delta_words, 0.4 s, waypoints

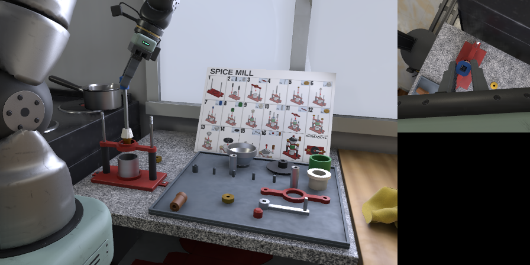R -183 143 871, -44 89 -12, -26 0 97, 21. Camera 414, 0 30 95, 100 -1 0

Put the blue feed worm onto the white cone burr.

R down 64 close 21
